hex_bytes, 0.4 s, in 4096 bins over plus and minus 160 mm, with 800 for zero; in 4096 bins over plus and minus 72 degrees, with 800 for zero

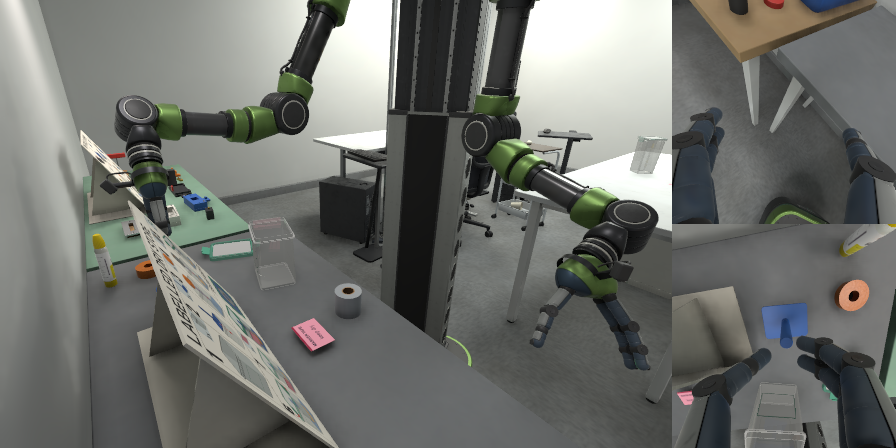R -368 302 665, 0 100 0, -51 0 86, 27, tips 0 -23 146, 12 22 146, -12 22 146. L 393 400 428, -22 72 -66, -97 -15 16, 126, tips 0 75 145, 12 -74 147, -12 -74 147. Base. Camera 457, 0 39 92, 100 1 0

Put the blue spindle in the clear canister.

7FD809997800800800C74800800800800800800800800800800800800800800800000800800800800800800800800800800800800
